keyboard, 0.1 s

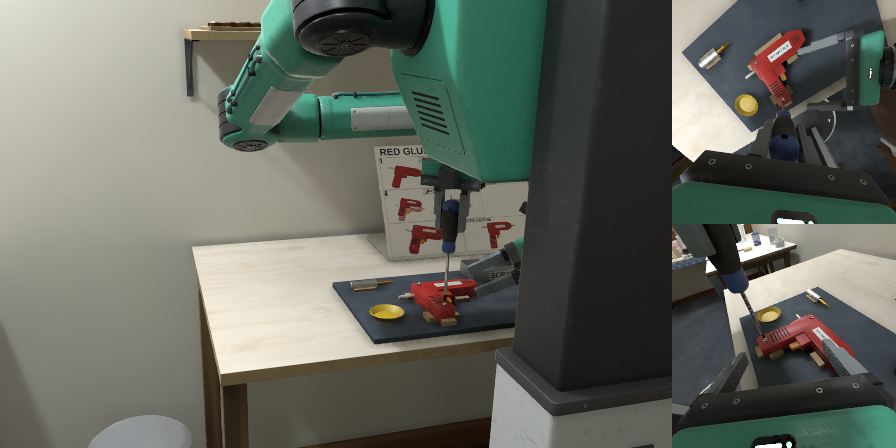R 289 477 1217, -88 47 6, 7 0 100, 110. L 220 352 1181, 0 100 0, 89 0 -46, 33. Base. Camera 562, 0 29 96, 100 -1 0

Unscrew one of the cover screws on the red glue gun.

L> e12 x32
